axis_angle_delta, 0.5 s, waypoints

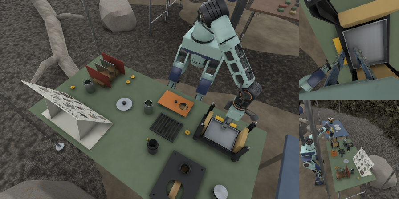R 430 351 64, -1 0 -100, 100 0 -1, 36. Base. Camera 1024 240 866, -50 -33 -80, -55 84 0

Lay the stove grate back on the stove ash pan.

position: 0.1 -0.2 2.6
base: 0.0 0.0 0.0
